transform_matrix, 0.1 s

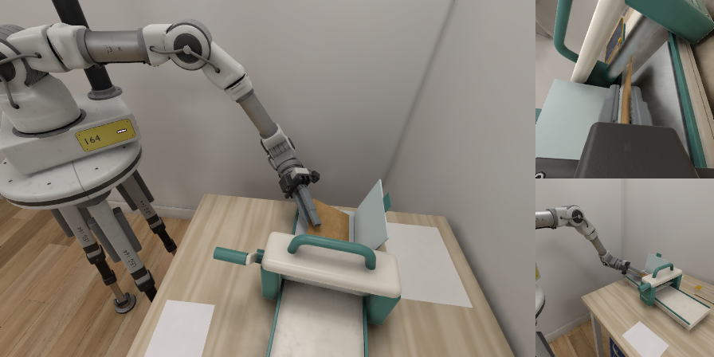R 534 397 84, 91 -34 -22, -32 -26 -91, 12. Camera 782 88 550, -61 45 -65, 60 80 -1
matrix: -0.254 -0.317 0.914 0.534 -0.903 -0.261 -0.342 0.397 0.347 -0.912 -0.220 0.084; gripper: 0.012

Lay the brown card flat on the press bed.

matrix: -0.254 -0.317 0.914 0.532 -0.903 -0.262 -0.342 0.395 0.348 -0.911 -0.220 0.080
